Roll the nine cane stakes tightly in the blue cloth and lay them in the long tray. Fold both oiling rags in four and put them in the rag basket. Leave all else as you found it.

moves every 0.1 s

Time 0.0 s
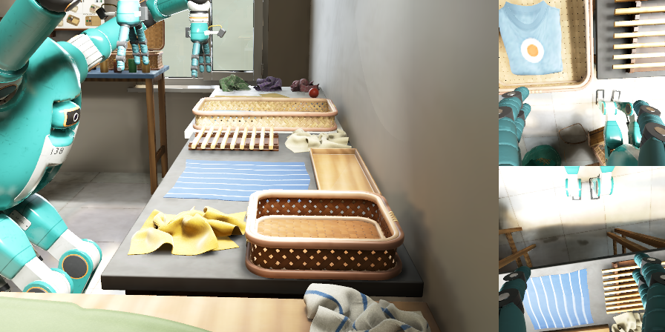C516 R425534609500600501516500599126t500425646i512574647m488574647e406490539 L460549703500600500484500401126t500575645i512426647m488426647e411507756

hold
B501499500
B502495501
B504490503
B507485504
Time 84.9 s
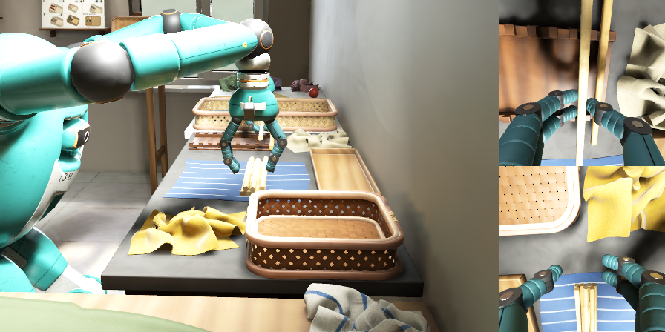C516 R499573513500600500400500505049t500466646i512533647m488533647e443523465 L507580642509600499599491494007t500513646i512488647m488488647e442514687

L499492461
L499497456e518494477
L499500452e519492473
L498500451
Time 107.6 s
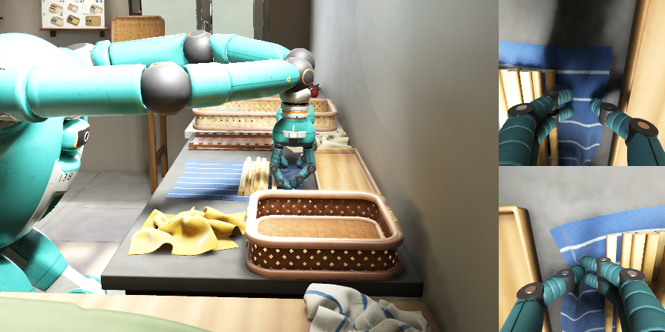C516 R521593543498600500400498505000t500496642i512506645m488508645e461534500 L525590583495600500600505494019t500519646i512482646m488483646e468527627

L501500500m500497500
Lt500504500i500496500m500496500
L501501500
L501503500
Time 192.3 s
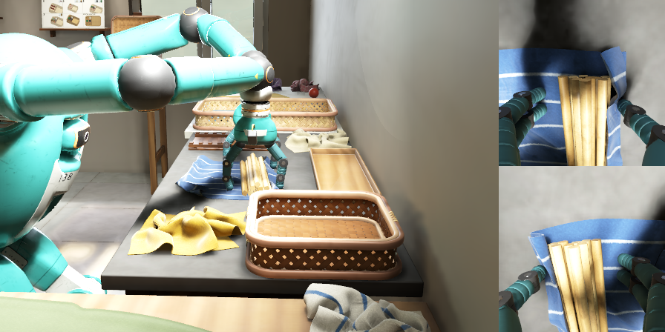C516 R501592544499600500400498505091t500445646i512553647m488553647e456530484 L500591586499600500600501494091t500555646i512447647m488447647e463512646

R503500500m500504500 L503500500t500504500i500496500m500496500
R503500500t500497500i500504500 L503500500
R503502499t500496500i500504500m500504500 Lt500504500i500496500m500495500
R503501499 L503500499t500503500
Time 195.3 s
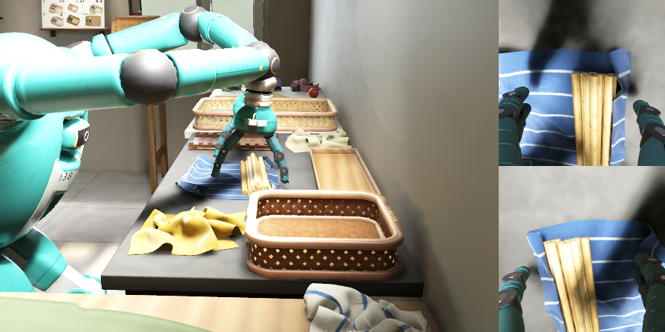C516 R497586544489599500401489505126t500425645i512574647m488574646e456527486 L496586586489599500599511494126t500575646i512426647m488426647e463511646

R490504501e499499497 L490503501500500502500
R495506500500500501500 L495506501
R499506500 L499507500
R500507500 L500508500
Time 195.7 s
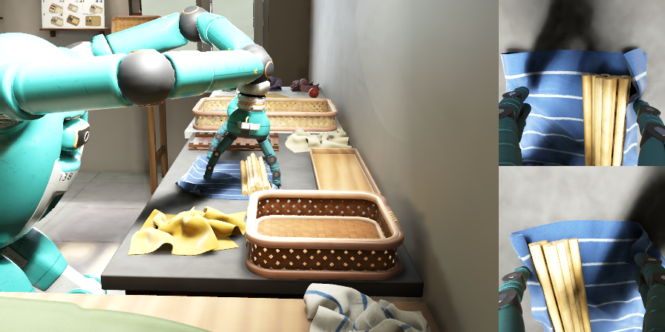C516 R494589544488599500401488505126t500425645i512574647m488574646e455528484 L493588586488599500599512494126t500575646i512426647m488426647e463512647

R500506500 L500507500
R500505500 L500505500
R501503500
R503502500 L502503500
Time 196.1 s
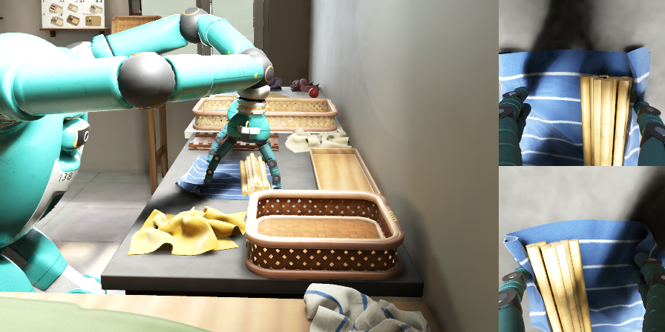C516 R494590544488599500401488505126t500425645i512574647m488574646e456529485 L493589586488599500599512494126t500575645i512426647m488426647e463513647

R505502500 L505503500
R507501500t500500501 L507502500
R508501499 L508502499
R508501499 L509502499
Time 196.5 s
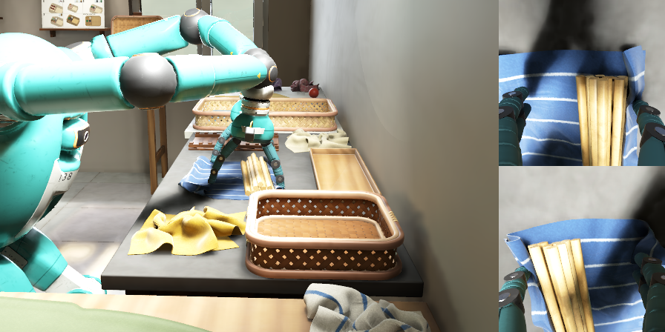C516 R497590544489599500401489505126t500425646i512574647m488574646e456529486 L496590586488599500599512494126t500575646i512426647m488426647e463513646

R508502499 L509502500
R509502500 L508502500t500501500
R509502500t500500499 L508502500
R509502499 L509502500
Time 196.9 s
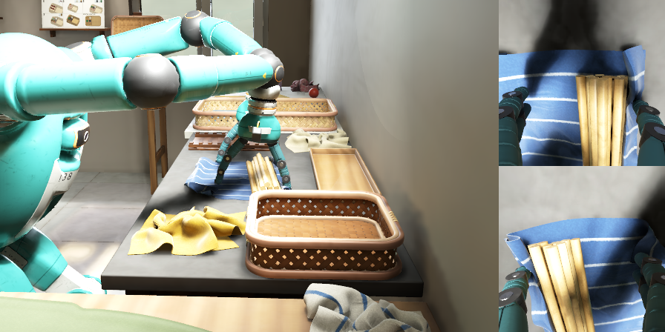C516 R500590544489599500401489505126t500425646i512574647m488574646e457530488 L499590586488599500599512494126t500575646i512426647m488426647e464515644

R508502499 L509502500
R508501500 L509502500t500501499
R509501500t500498499 L509503500
R509501499 L509503500
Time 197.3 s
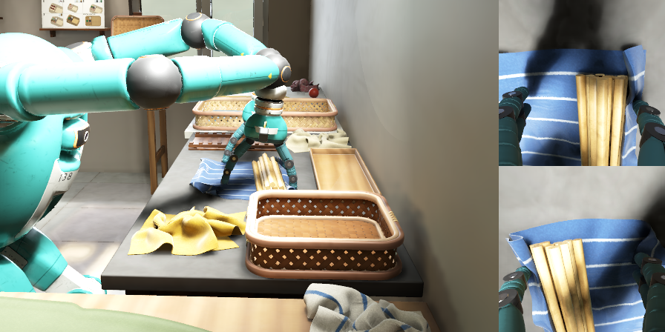C516 R504591543489599500401488505126t500426645i512574647m488574646e458530490 L503590586488599500599512494126t500575646i512426647m488426647e465516642

R508501499 L508502500
R506501500 L506502501
R504501500t500499500 L504502501
hold
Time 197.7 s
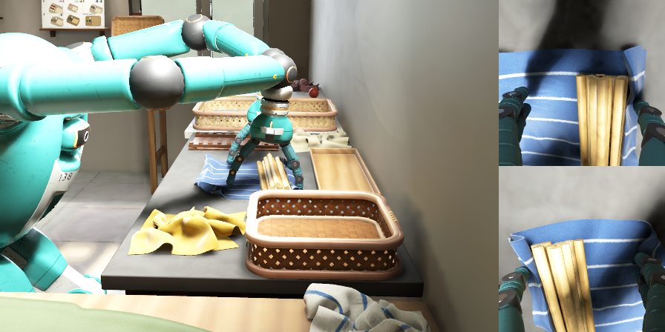C516 R506591543488599500401488505126t500425645i512574647m488574646e459531492 L505590586488599500599512494126t500575645i512426647m488426647e465517641

L501502500
Lt500501500
hold
Rt500501501i500499501m500499501 Lt500499501i500501500m500501500
Rt500501500i500499500m500499500 Lt500499500
R501501500t500504500i500497500m500497500 L501502500t500497500i500503500m500503500
R502501500t500505502i500497501m500497501 L502502500t500495502i500503501m500503501
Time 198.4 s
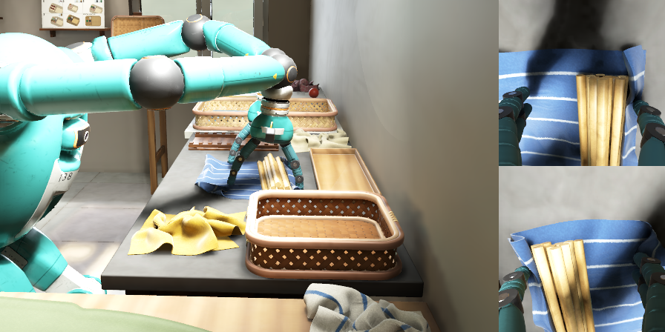C516 R507591543489599500401489505126t500425645i512572647m488572647e459531492 L506590586489599500599511494126t500575645i512427647m488428647e465517641

R503501500t500503500i500498500m500498500 L503502500t500497500i500502499m500502499
R503501500t500503501m500498500 L503502500t500497501i500501500m500501500
R503502500t500508502i500494501m500494501 L503503500501500500500t500492502i500505501m500505501
R503501500t500504499i500497499m500496499 L503502500t500496500i500504500m500504500
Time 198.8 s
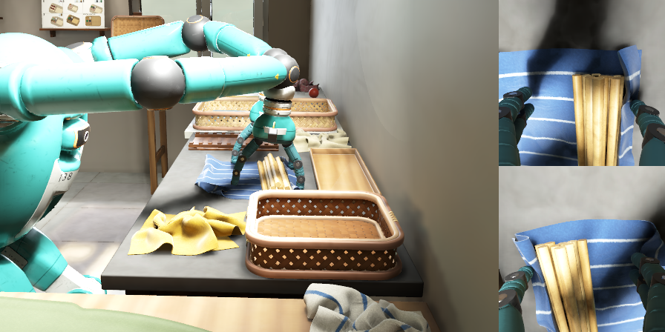C516 R508591543489599500401489505124t500429646i512570647m488569647e459531493 L507590585489599500599511494124t500571646i512430647m488430647e465517640

R503501500t500503499i500497499m500497499 L503502500500500501500t500497499
R503502500t500502499i500498499m500498499 L503503500t500498499i500502499m500502499
R503501500500500500500t500503500i500496500m500496500 L503502500t500497499i500503499m500503499
R503501500t500503500i500495500m500495500 L503502500500500500500t500497500i500504500m500504500
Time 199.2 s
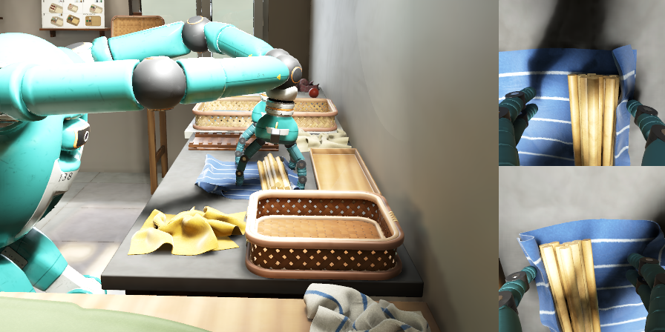C516 R509591543489599500401489505113t500434646i512565647m488564647e459531494 L509590585489599501599511494113t500566646i512435647m488436647e466518639

R503501500t500503500i500495500m500495500 L503502500t500497500i500504500m500504500
R503501500t500503500i500496500m500495500 L503501500t500497500i500505500m500505500
R503501500t500507500i500495500m500495500 L503501500t500493500
R503501500t500503500i500495500m500495500 L503502500t500498500i500504500m500505500
